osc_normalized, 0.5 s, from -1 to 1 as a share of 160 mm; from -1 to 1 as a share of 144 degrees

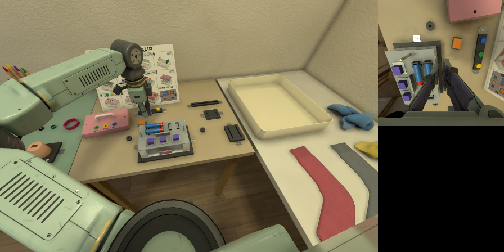R 712 8 118, 0 0 -100, 98 -19 0, 8. Base. Camera 230 -25 546, 63 -21 -75, -31 -95 0

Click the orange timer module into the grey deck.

[0.322, 0.186, -0.367, 0.000, 0.000, -0.044, 0.30, 0.000, 0.000, 0.000]
